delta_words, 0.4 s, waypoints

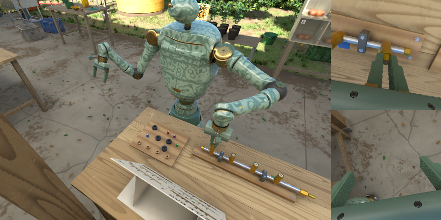R -477 649 1062, -29 88 -38, -80 0 60, 110. L 235 679 505, 0 100 0, -86 0 51, 11. Base. Camera 791, 0 67 74, 100 0 0

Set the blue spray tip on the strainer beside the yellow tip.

R right 0 L up 6 away 1 open 11 B500500500
